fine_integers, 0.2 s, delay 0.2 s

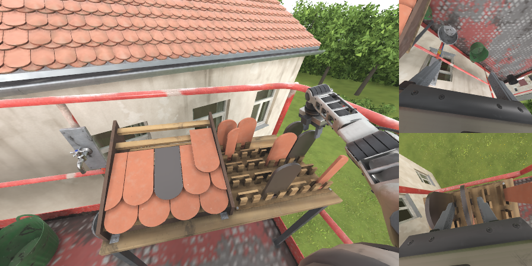R 409 -707 212, -7 -40 -91, -98 17 0, 52. L 365 425 401, 29 25 -93, -36 92 14, 110. Base. Head -21 37. Camera 121 -31 591, 74 -28 -61, -35 -94 0
40946,-70670,21214,17966,-21395,3805,5236,36530,42490,40146,-4751,27530,2810,11000,0,0,0,-3585,6507

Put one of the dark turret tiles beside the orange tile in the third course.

40940,-70690,19220,17963,-21410,3829,5236,36523,42500,40149,-4752,27528,2805,11000,3,-2,0,-3576,6505
